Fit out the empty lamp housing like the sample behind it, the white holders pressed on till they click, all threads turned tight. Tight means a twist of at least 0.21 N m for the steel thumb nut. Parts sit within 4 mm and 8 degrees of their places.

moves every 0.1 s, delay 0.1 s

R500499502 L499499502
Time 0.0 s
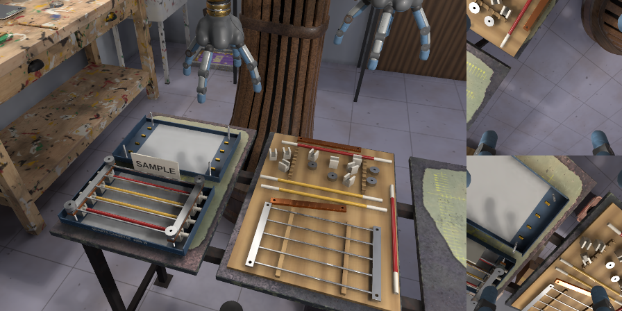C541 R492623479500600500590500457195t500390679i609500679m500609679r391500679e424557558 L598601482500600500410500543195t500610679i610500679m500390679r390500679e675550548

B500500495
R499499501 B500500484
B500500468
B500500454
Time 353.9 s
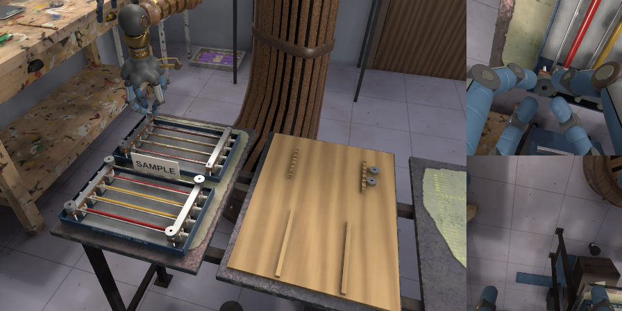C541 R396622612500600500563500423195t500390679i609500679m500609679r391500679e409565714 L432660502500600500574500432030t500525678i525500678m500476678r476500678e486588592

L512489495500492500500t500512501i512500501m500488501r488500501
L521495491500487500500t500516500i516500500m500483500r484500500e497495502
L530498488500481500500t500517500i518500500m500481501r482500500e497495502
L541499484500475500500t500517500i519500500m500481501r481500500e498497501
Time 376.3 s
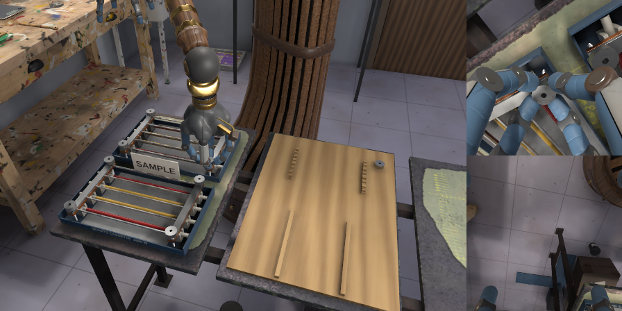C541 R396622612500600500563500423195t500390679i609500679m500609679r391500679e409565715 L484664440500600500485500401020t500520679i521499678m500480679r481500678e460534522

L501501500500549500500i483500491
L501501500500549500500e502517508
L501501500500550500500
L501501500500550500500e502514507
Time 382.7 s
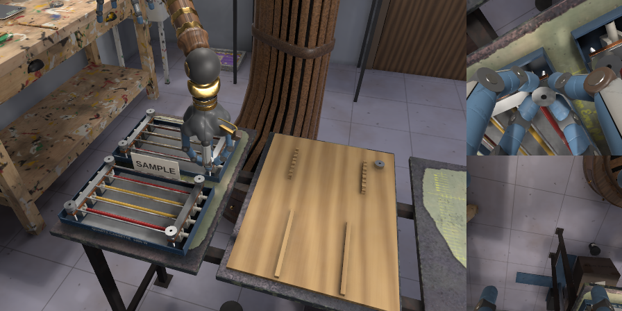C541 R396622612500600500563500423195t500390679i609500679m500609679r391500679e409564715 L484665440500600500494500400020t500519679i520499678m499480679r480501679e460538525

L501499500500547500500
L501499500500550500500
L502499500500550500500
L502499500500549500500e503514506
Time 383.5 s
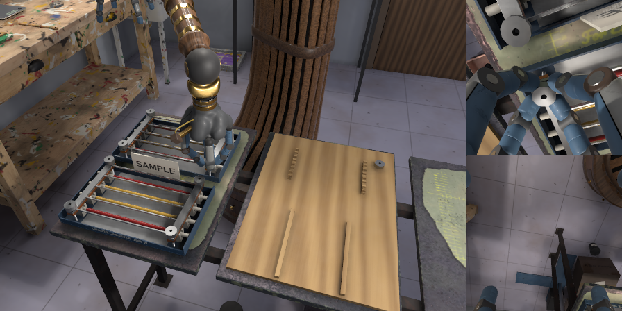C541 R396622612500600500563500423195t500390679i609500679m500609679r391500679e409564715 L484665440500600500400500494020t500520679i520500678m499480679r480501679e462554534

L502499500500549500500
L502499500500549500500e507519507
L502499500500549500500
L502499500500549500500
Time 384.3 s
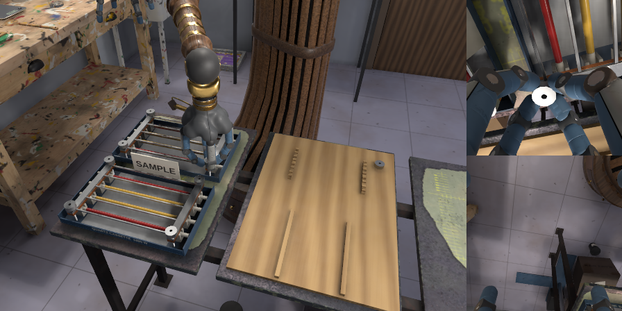C541 R396622612500600500563500423195t500390679i609500679m500609679r391500679e409564715 L484665440500600500498500600020t500519679i520500678m500480679r480500679e470574542

L501499500500551500500
L501499499500551500500e515522503
L501499499500553500500
L501499499500554501500e519524501
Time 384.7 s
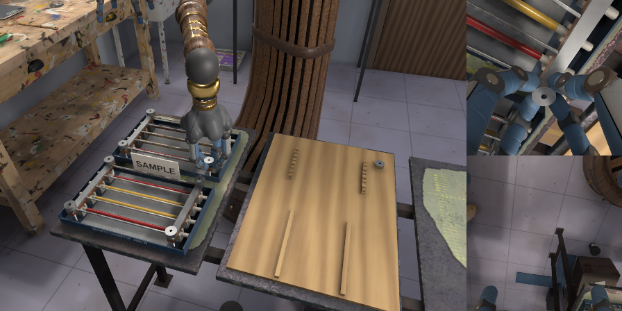C541 R396622612500600500563500423195t500390679i609500679m500609679r391500679e409564715 L484665440501600500562500579020t500520679i520500678m500480679r480500679e475582544

L501499500500554501500
L501499500500553501500t500489495i487502493m501516492r515498492e521523500
L501498500500545501500t500496498i495501497m500506497r506499497
L501498500500535501500t500501500i501500500m500499500r499500500
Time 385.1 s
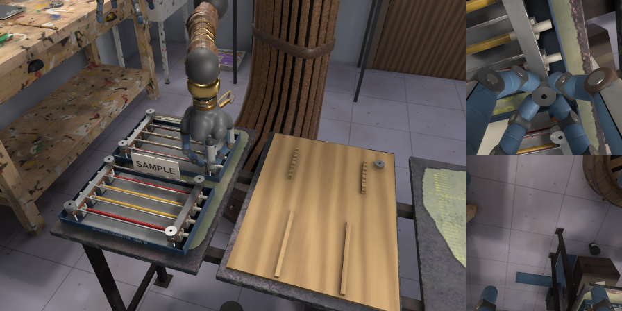C541 R396622612500600500563500423195t500390679i609500679m500609679r391500679e409564715 L484665440500600500599500510021t500520679i520500679m500480679r480500679e485593545

L501499500500521500500i501500500m500499500r499500500e507507498
L501499500500506500500t500501500i501500500m500499500r499500500
L501499500500489501500t500502499i502500499m500498499r498500499
L502499500500475501500t500505499i505500499m500495499r495500499
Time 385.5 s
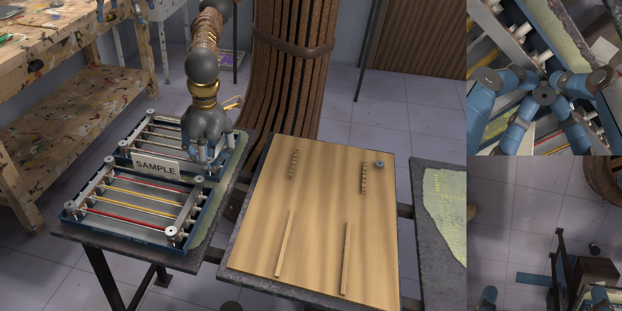C541 R396622612500600500563500423195t500390679i609500679m500609679r391500679e409565715 L484664440500600500599500487025t500522680i522500679m499478680r478501679e488597544

L502500500500461500500t500506499i506500500r495500500e482481499
L501500500500450500500t500504500i503500501
L500499500500446500500t500501500i501500501e477474497
L502499500500446499500r500499500
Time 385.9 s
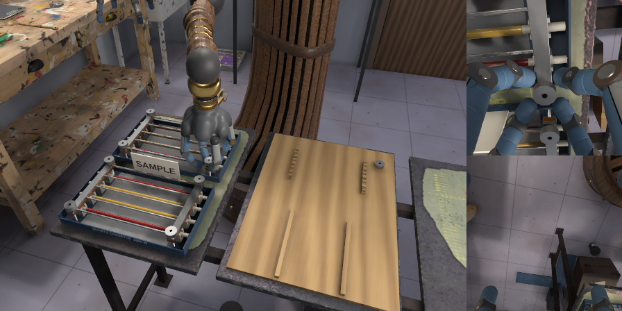C541 R396623612500600500563500423195t500390679i609500679m500609679r391500679e409565715 L484665440499600500582501557035t500528679i527500679m499473679r473501679e479587544

L502499500500447499500e480474495
L502500500500448500500
L501499500500449500500
L502499499500449499500e486475492
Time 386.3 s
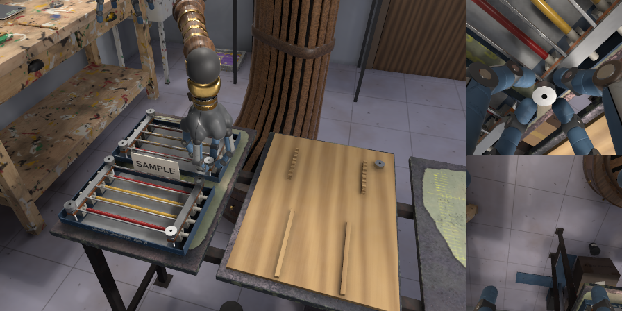C541 R396622612500600500563500423195t500390679i609500679m500609679r391500679e409565715 L484665440500600500526500597035t500528679i527500679m499473679r473500679e473579543

L501499500500448500500
L500499500500448500500
L501500500500449500500e489478491
L501499500500450500500
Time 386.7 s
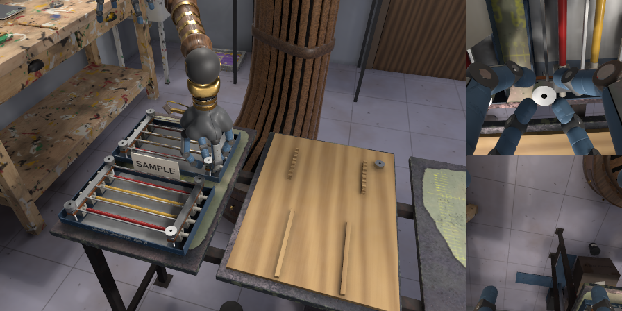C541 R396622612500600500563500423195t500390679i609500679m500609679r391500679e409564715 L484664440500600500450500587035t500528679i527500679m499473679r473500679e468568540

L502499500500451500500
L502499500500451500500e493481491
L501499500500451500500
L501499500500451500500
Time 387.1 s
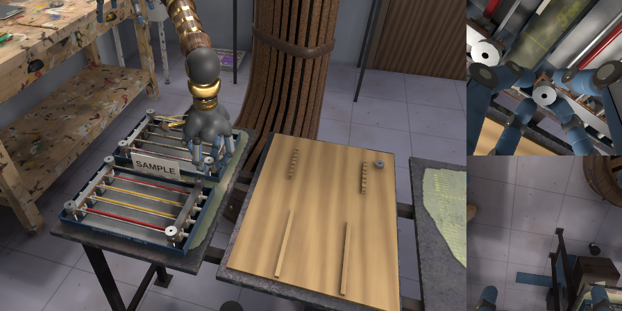C541 R396622612500600500563500423195t500390679i609500679m500609679r391500679e409565715 L484664440500600500404500529035t500528679i527500679m499473679r473500679e464559536

L501500500500451500500e495481491
L501500500500451500500
L501499500500451500500
L502499500500451500500
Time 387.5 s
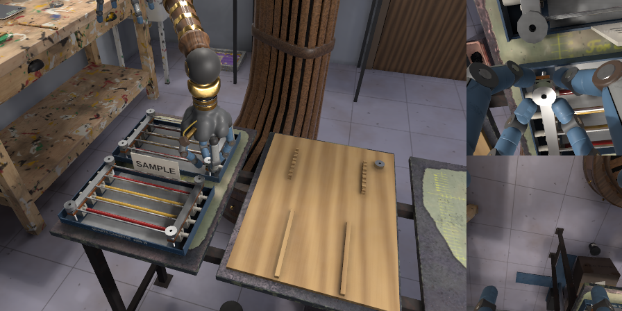C541 R396622612500600500563500423195t500390679i609500679m500609679r391500679e409564715 L484665440500600500410500456035t500528679i527500679m499473679r473500679e461551532

L501499500500451500500e498485490
L501499500501451500500
L501499500500451500500
L501500500500454499500t500495500i495500500m501505500r505500500e499490493
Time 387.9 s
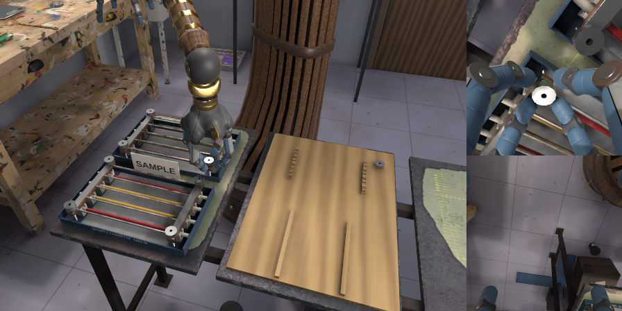C541 R396622612500600500563500423195t500390679i609500679m500609679r391500679e410564715 L484664440499600500464500407035t500528679i527500679m499473679r473500679e460545528

L501500500500461499500
L501499500500473500500t500495500i494500500m500505500r505500500
L502499500500487500500t500495500i494500500m500505500r506500500
Lt500495500i499500499m500501500r505500500
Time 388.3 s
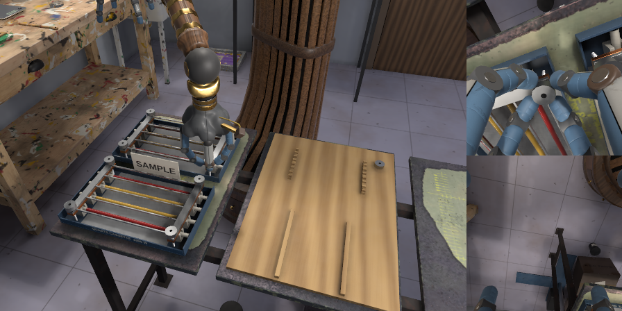C541 R396622612500600500563500423195t500390679i609500679m500609679r391500679e409564715 L484664440500600500514500401026t500522679i523500680m500477679r478500679e460541527

Lt500497498i495500497m500504497r504500497
Lt500493496i488500494m500511494r511500494
Lt500489493i481500490m500517490r516501490
Lt500490494i484500491m500515492
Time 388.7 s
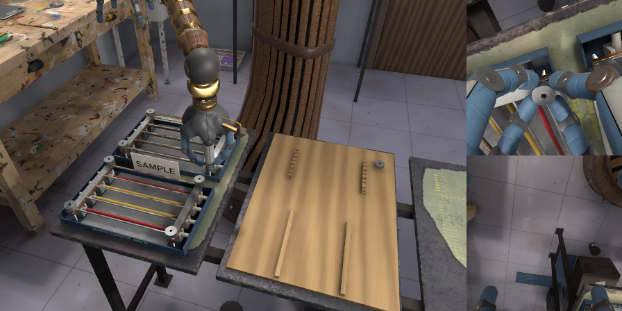C541 R396622612500600500563500423195t500390679i609500679m500609679r391500679e409564715 L484664440500600500514500401023t500521679i521500679m500478678r479500679e460541526

L501499500500506501500t500490494m500515492
L501499500500519501500i484500492r516499492e501503499
L501499500500532500500
L501499500500542500500t500489494i483501491m502516492r517498491
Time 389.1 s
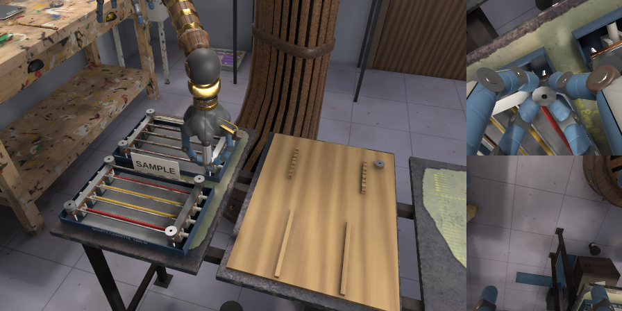C541 R396622612500600500563500423195t500390679i609500679m500609679r391500679e410564715 L484665440500600500495500400021t500520678i520499678m499479678r479501679e460541527

L501499500500547500500i483502491m503516492r518498490e502513505
L501499500500548500500
L501499500500549500500r518497490
L501499500500549501500e503514507
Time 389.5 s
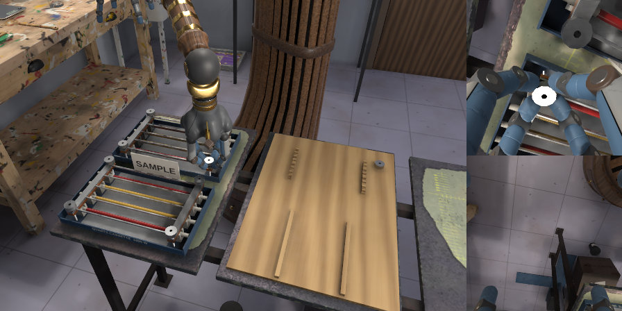C541 R396622612500600500563500423195t500390679i609500679m500609679r391500679e410564715 L484665440501600500432501427021t500520678i520499679m499479678r479501678e460547530

L501499500500549501500
L502499500500549500500
L501499500500549500500e504516507
L502499500500549501500i483503491m503516491
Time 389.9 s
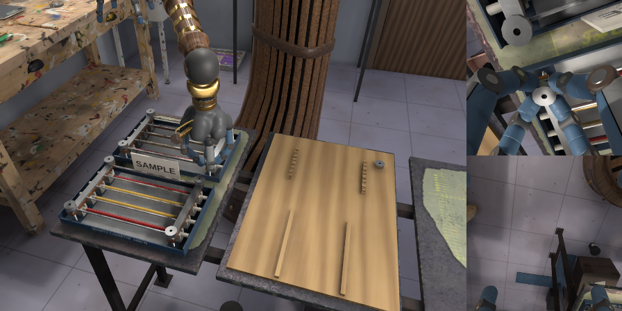C541 R396622612500600500563500423195t500390679i609500679m500609679r391500679e410564715 L484665440501600500400501493021t500520678i520499679m499479678r479500678e462554534

L502499500500549501500
L501499500500550500500e507518506
L501499500500549500500
L501499500500549500500
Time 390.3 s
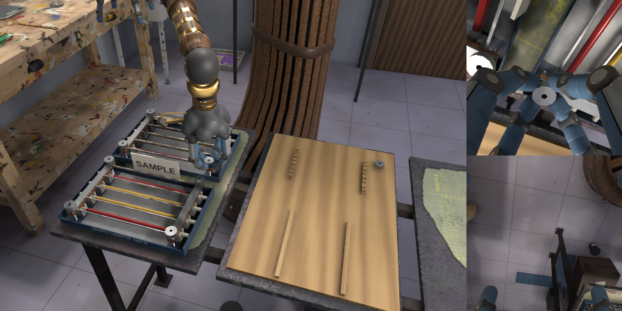C541 R396622612500600500563500423195t500390679i609500679m500609679r391500679e409564715 L484665440501600500428501570021t500520678i520500679m499479678r479500678e465563538

L502498500500550500500e509520505
L502499500501551501500
L502499500501552501500
L501498500500552500500e513522505
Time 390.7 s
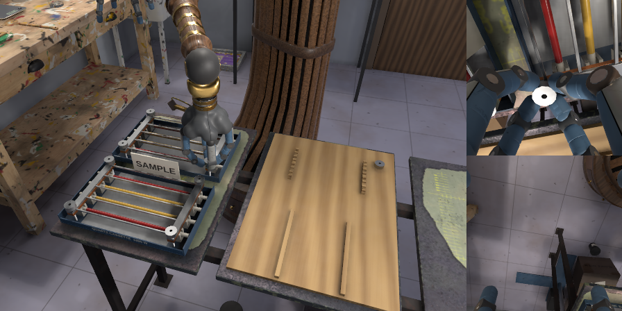C541 R396622612500600500563500423195t500390679i609500679m500609679r391500679e409564715 L484665440500600500488500599021t500520678i520500679m499479678r479500678e468570541

L501498500500551500500
L501499500500551500500i483503491m503516491r518496490e515522503
L501498500500551501500
L502498500500552501500e517523501
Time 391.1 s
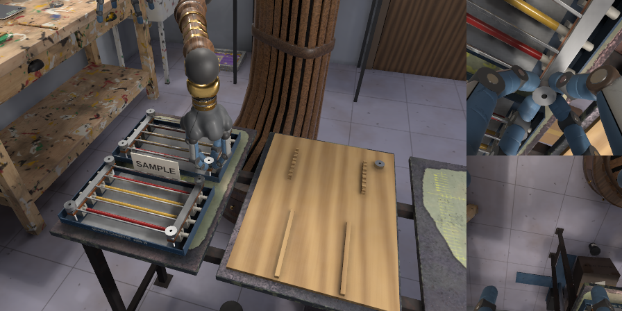C541 R396622612500600500563500423195t500390679i609500679m500609679r391500679e409564715 L484665440501600500561500579021t500520678i520500679m500479678r479500678e475581544

L501499500500553500500
L501498500500552500500t500491495i485502492m502514493r515497492e520523499
L501498500500546501500t500496498i494501497m501506497r506499497
L501499500500537501500t500501500i501500500m500499500r499500500e515514498
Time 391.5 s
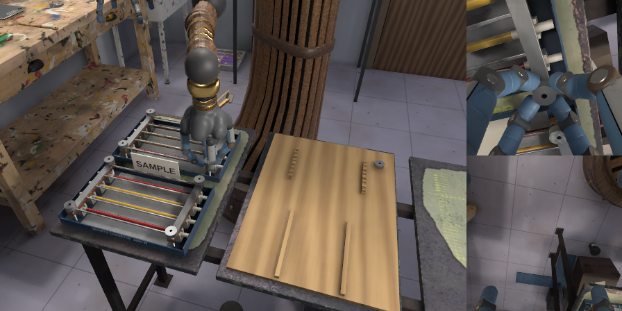C541 R396622612500600500563500423195t500390679i609500679m500609679r391500679e409565715 L484665440500600500599500513022t500521678i521500679m500479678r480500678e483592545

L502499500500522500500r499500500
L502499500t500501500i501500500m500498500r498500500
L501499500500491500500t500502500i502500500m500498500r498500500
L501499500500476500500t500504500i504500500m500496500r497500500
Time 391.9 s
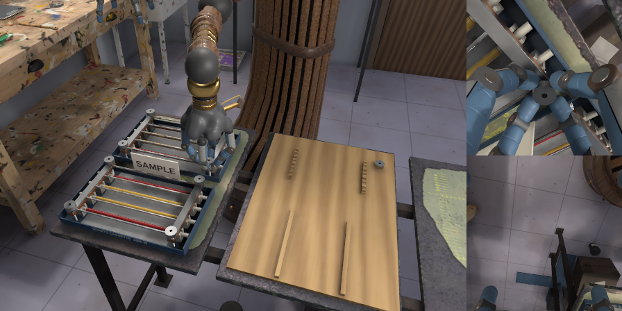C541 R396622612500600500563500423195t500390679i609500679m500609679r391500679e409564715 L484664440500600500599500487026t500523679i522500679m500477678r477500679e488596545

L502500500500462500500m500497500e482482499
L501500500500452501500i503500500r497500500
L501499500500447500500m500499500e477474497
L502499500500446499500m500499500
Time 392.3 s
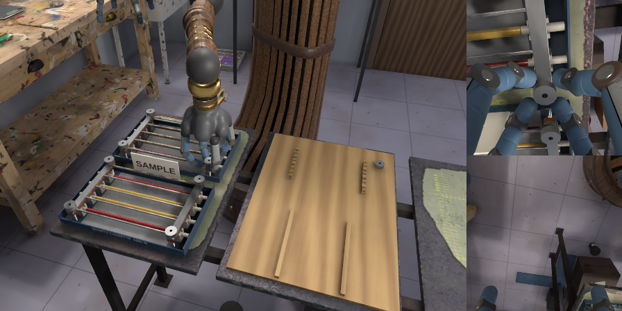C541 R396622612500600500563500423195t500390679i609500679m500609679r391500679e409565715 L484665440500600500588501547032t500526679i526500679m500474678r474500679e481589544

L501499500500447500500t500501500e481474495
L501499500500448500500
L501499499500449500500m500499500e484475493
L502500499500449499500
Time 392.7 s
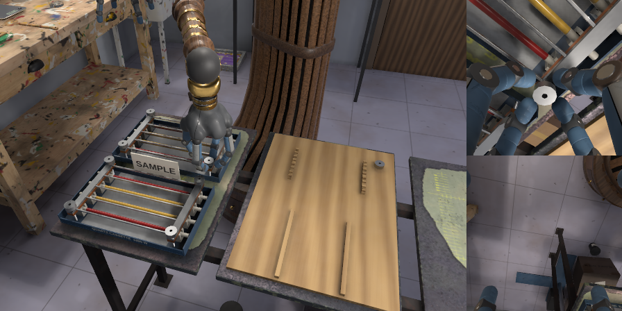C541 R396622612500600500563500423195t500390679i609500679m500609679r391500679e409564715 L484664440500600500528500596034t500527679i527500679m500474678r473500679e473578543

L502499500500449499500e487476492
L501499501500449500500
L501499500500449500500
L502500500500449500500e491479491
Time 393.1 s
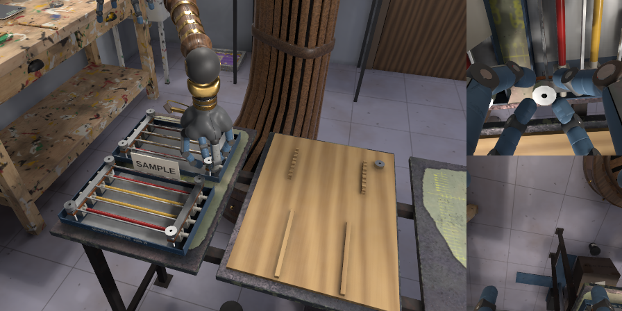C541 R396622612500600500563500423195t500390679i609500679m500609679r391500679e409564715 L484664440500600500452500588035t500527679i527500679m500473678r473500679e467568540

L501499500500449500500
L501499500500450500500
L501499500500451500500e494482491
L501499500500452500500
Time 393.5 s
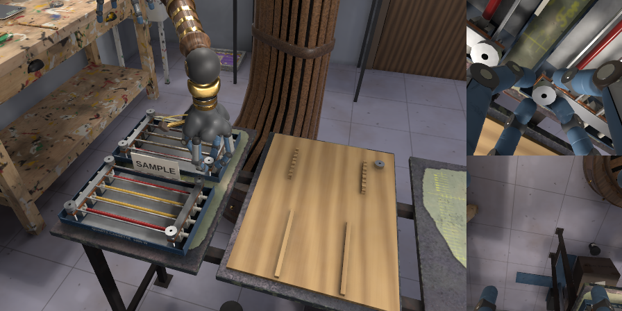C541 R396622612500600500563500423195t500390679i609500679m500609679r391500679e409565715 L484664440500600500405500530035t500527679i527500679m500473678r473500679e463559536

L501499500500452500500e495481491
L502500500500451499500
L502499500500451499500
L501500500500451500500e498486491
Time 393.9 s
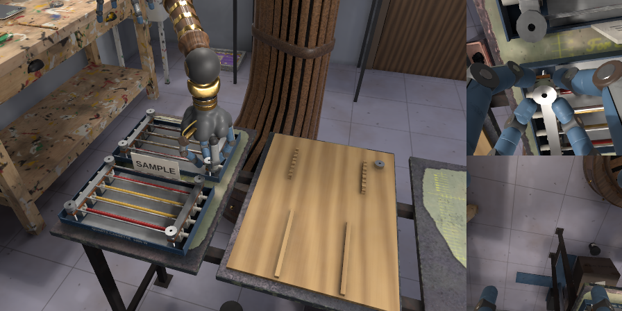C541 R396622612500600500563500423195t500390679i609500679m500609679r391500679e409564715 L484664440500600500409500458035t500527679i527500679m500473678r473500679e461551532

L501499500500451500500
L501499500500451500500
L502500500500451500500e499488490
L501499500500455500500t500496500i494500500m500504500r505500500
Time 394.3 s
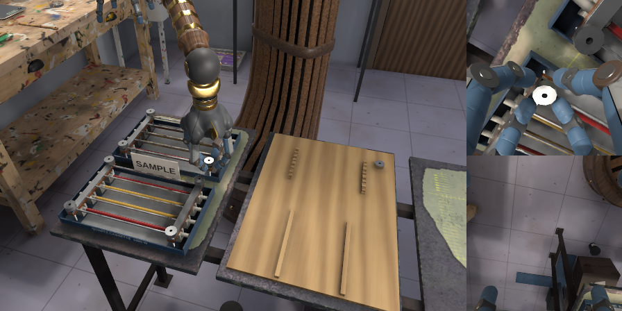C541 R396622612500600500563500423195t500390679i609500679m500609679r391500679e410564715 L484665440500600500471500404035t500527679i527500679m500473678r473500679e460543528

L501499500500462500500
L501500500500473500500t500495500i494500499m500504500r505500499e500493495
L501500500500487500500t500496500i498500499m500504500r506500499
Lt500495500m500504500r501500500
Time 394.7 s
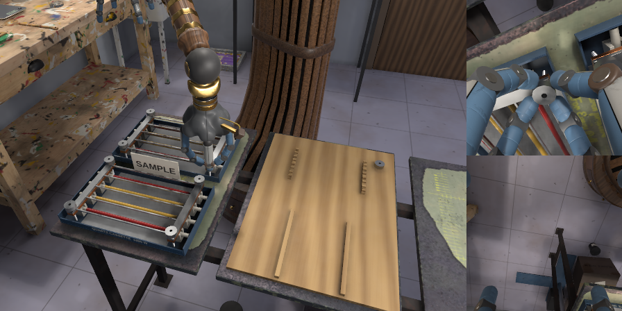C541 R396622612500600500563500423195t500390679i609500679m500609679r391500679e409564715 L484664440500600500511500401027t500523679i522500680m500476679r477500679e460540526

Lt500499499i496499498m500502499r502500499
Lt500495497i489499495m500508496r509500496
Lt500490494i482499491m500514492r516500492
Lt500488493i481499490m500516491r518500490
L501499500500506500500
L501499500500518500500t500489494
